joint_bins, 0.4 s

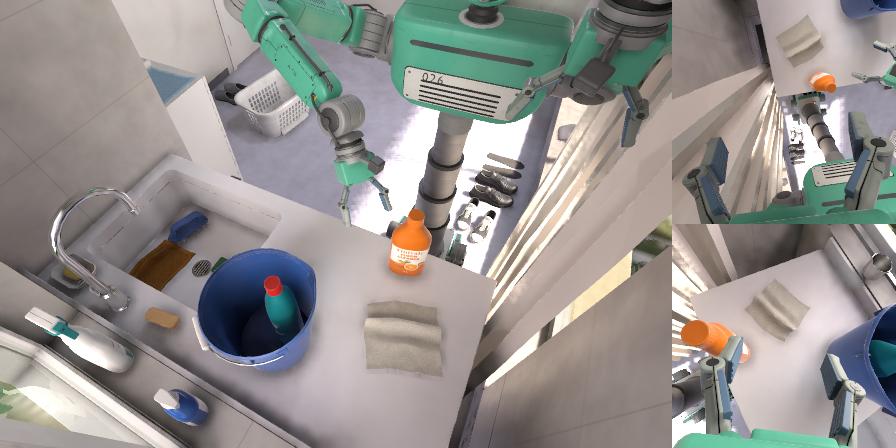R joints 128 30 53 113 -83 -32 31, 531 -80 306, 39 44 -81, 76 -65 1, 84. L joints 146 10 50 52 -33 -108 31, 523 185 620, 0 0 -100, 0 -100 0, 116. Torso joints 491. Camera 986 92 947, -51 -28 -81, -43 90 -5

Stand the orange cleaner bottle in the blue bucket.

134 111 132 161 91 141 174 185 128 128 128 127 128 128 128 255 128
